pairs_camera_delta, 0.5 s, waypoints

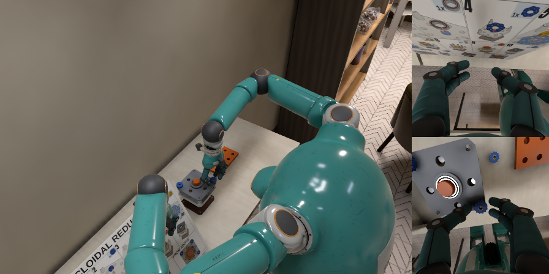R 28 154 1229, 3 73 68, 68 -51 52, 30, tips 0 -24 146, 12 23 147, -12 23 147. L -120 294 951, 3 73 69, 58 -57 58, 39, tips 0 29 145, 12 -27 147, -12 -27 147. Base. Camera 1082, -2 -73 -69

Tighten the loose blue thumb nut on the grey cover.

R: position x=+0 y=+1 z=+0 rotation rx=+0.1 ry=+2.6 rz=+2.5 grip=-27 thumb thumb_x=+0 thumb_y=+6 thumb_z=-1 index index_x=+0 index_y=-12 index_z=-1 middle middle_x=+0 middle_y=-11 middle_z=-1 | L: grip=+1 thumb thumb_x=+0 thumb_y=+0 thumb_z=+0 index index_x=+0 index_y=+0 index_z=+0 middle middle_x=+0 middle_y=+1 middle_z=+0 | base forward=+0 left=+0 turn_left=+0.0
